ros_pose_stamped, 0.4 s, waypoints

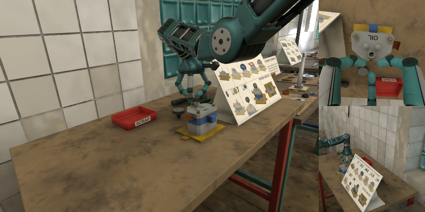R 572 -118 124, 0 0 -100, 32 95 0, 29, tips 0 -23 137, 20 11 136, -20 11 136. Base. Camera 70 353 346, 79 -51 -34, -56 -82 -8
pose: {position: {x: 0.5724, y: -0.1181, z: 0.1244}, orientation: {x: -0.162, y: -0.987, z: 0.001, w: 0.002}}
gripper: {position: 0.0293}
thumb: {thumb_x: 0.0000, thumb_y: -0.0235, thumb_z: 0.1367}
index: {index_x: 0.0196, index_y: 0.0113, index_z: 0.1361}
middle: {middle_x: -0.0197, middle_y: 0.0114, middle_z: 0.1361}
base: {forward: 0.0000, left: 0.0000, turn_left: 0.000}

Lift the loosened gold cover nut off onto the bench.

pose: {position: {x: 0.5718, y: -0.1209, z: 0.0919}, orientation: {x: -0.163, y: -0.987, z: 0.001, w: 0.001}}
gripper: {position: 0.0299}
thumb: {thumb_x: 0.0000, thumb_y: -0.0238, thumb_z: 0.1364}
index: {index_x: 0.0196, index_y: 0.0119, index_z: 0.1363}
middle: {middle_x: -0.0196, middle_y: 0.0119, middle_z: 0.1363}
base: {forward: 0.0001, left: 0.0000, turn_left: 0.000}
